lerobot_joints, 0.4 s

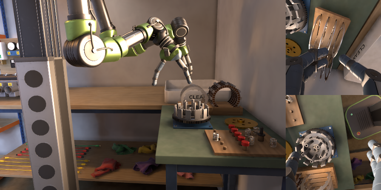R joints -40 -6 116 -38 -90 -130, 402 -51 1043, 1 -11 -99, -94 33 -4, 126, tips 0 -75 146, 12 74 147, -12 74 147. L joints -19 8 104 -43 -107 -80, 535 148 1057, 26 -3 -96, 1 100 -3, 20, tips 0 19 145, 12 -18 146, -12 -18 146. Torso joints 811. Base. Camera 187 -901 1167, 10 97 -20, 99 -11 -3
{"right_j1.pos": -40.3, "right_j2.pos": -5.5, "right_j3.pos": 116.3, "right_j4.pos": -38.4, "right_j5.pos": -90.5, "right_j6.pos": -129.6, "right_grip.pos": 100, "right_thumb_x.pos": 0.0, "right_thumb_y.pos": -74.9, "right_thumb_z.pos": 145.6, "right_index_x.pos": 11.5, "right_index_y.pos": 73.7, "right_index_z.pos": 146.7, "right_middle_x.pos": -11.5, "right_middle_y.pos": 73.7, "right_middle_z.pos": 146.7, "left_j1.pos": -19.2, "left_j2.pos": 7.7, "left_j3.pos": 103.5, "left_j4.pos": -42.8, "left_j5.pos": -106.5, "left_j6.pos": -79.9, "left_grip.pos": 16, "left_thumb_x.pos": 0.0, "left_thumb_y.pos": 19.5, "left_thumb_z.pos": 145.3, "left_index_x.pos": 11.5, "left_index_y.pos": -18.0, "left_index_z.pos": 146.3, "left_middle_x.pos": -11.5, "left_middle_y.pos": -18.0, "left_middle_z.pos": 146.3, "t1.pos": 810.5, "forward.pos": 0.0, "left.pos": 0.0, "turn_left.pos": 0.0}

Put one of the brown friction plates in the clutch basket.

{"right_j1.pos": -40.6, "right_j2.pos": -6.1, "right_j3.pos": 117.2, "right_j4.pos": -38.5, "right_j5.pos": -90.8, "right_j6.pos": -129.4, "right_grip.pos": 100, "right_thumb_x.pos": 0.0, "right_thumb_y.pos": -74.8, "right_thumb_z.pos": 145.6, "right_index_x.pos": 11.5, "right_index_y.pos": 73.6, "right_index_z.pos": 146.8, "right_middle_x.pos": -11.5, "right_middle_y.pos": 73.6, "right_middle_z.pos": 146.8, "left_j1.pos": -19.5, "left_j2.pos": 7.1, "left_j3.pos": 104.6, "left_j4.pos": -43.0, "left_j5.pos": -107.0, "left_j6.pos": -80.0, "left_grip.pos": 17, "left_thumb_x.pos": 0.0, "left_thumb_y.pos": 19.0, "left_thumb_z.pos": 145.2, "left_index_x.pos": 11.5, "left_index_y.pos": -18.4, "left_index_z.pos": 146.4, "left_middle_x.pos": -11.5, "left_middle_y.pos": -18.4, "left_middle_z.pos": 146.4, "t1.pos": 810.5, "forward.pos": 84.0, "left.pos": 15.7, "turn_left.pos": -10.7}
